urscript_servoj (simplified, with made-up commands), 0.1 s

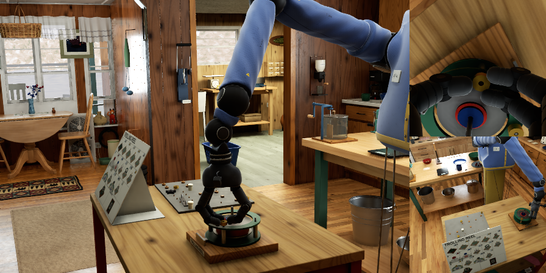R joints 113 -12 -146 82 -30 31 -148, 794 169 936, -4 2 -100, 92 -38 -5, 13, tips 0 -18 158, 15 20 160, -15 15 160. Torso joints 799. Base. Camera 1013 1394 1396, -13 -98 -17, -99 14 -3
servoj([1.9672, -0.2112, -2.5401, 1.4390, -0.5160, 0.5363, -2.5780])
rq_move(234)
set_thumb([0.000, -0.018, 0.158])
set_index([0.015, 0.020, 0.160])
set_middle([-0.015, 0.015, 0.160])
set_torso([0.799])
set_base([0.000, 0.000, 0.0000])

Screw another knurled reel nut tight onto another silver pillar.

servoj([1.9237, -0.1580, -2.4458, 1.4289, -0.6375, 0.4920, -2.4121])
rq_move(255)
set_thumb([0.000, -0.014, 0.155])
set_index([0.015, 0.016, 0.158])
set_middle([-0.015, 0.012, 0.158])
set_base([0.000, 0.000, 0.0003])
